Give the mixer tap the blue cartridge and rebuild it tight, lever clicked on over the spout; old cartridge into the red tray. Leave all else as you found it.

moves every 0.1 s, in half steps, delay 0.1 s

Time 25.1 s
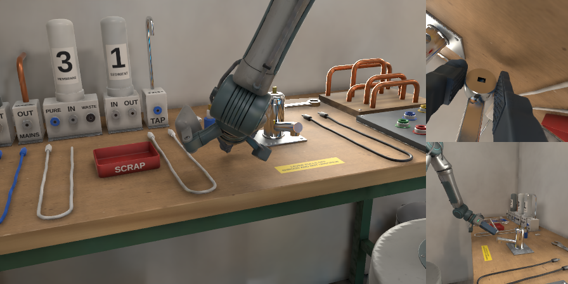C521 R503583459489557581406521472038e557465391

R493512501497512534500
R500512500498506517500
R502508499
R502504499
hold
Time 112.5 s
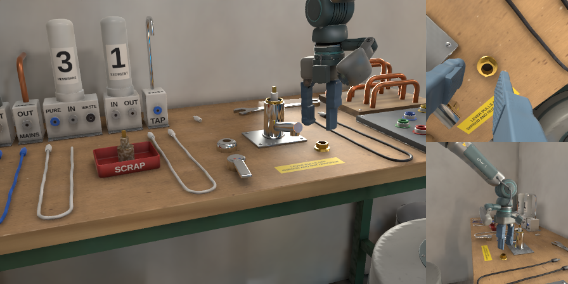C521 R563579472505600496577493437041e588459403

hold
hold
hold
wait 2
R502504499
R502510499500498500500
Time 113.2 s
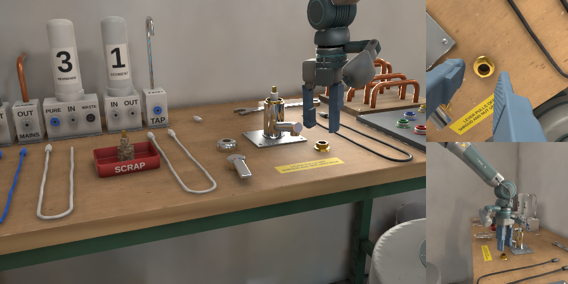C521 R563580472505600496578493438041e588459403

R502522499
R500530500
R498534501
R497532503
R496524501
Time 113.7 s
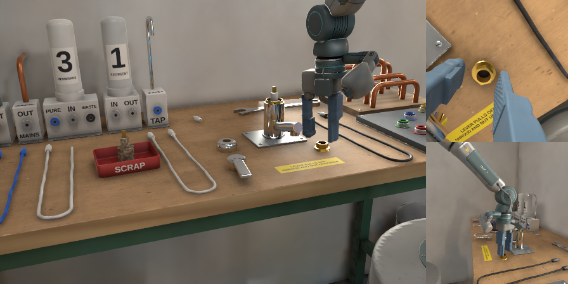C521 R563587472505600495579493439041e586461408

R494514502
hold
R500500500
R500500500500500500460
hold
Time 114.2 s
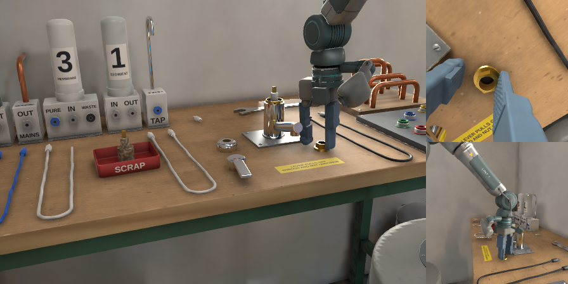C521 R562590473505600495579493439041e585461410

hold
hold
hold
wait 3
R503494497
R503484497
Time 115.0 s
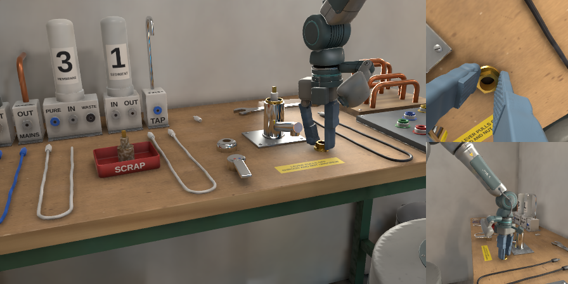C521 R562590473506600495579493439023e585461410

R500466497
R500450497
R502436499
R500428500
R492424506500492500500
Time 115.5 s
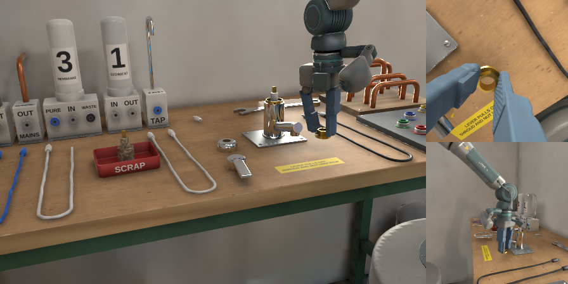C521 R562578473505600496579493439023e588459402

R483424514500482500500
R466428531500464500500
R452432545500446500500
R436444561500432500500
R427458568500424500500
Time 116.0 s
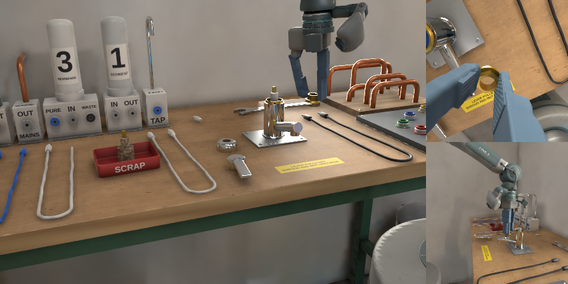C521 R553559481507600498594493467023e585459404

R428474564500428500500
R439486552501440502500
R460494536501458502500
R477498522501474502500
R489498509501488502500
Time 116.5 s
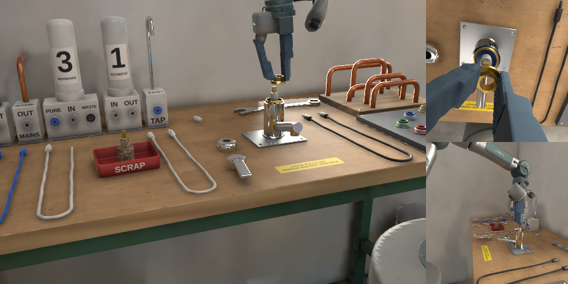C521 R537555495508600501597492521023e577464414

R498496501501496502500
hold
hold
R503502500
R504508502
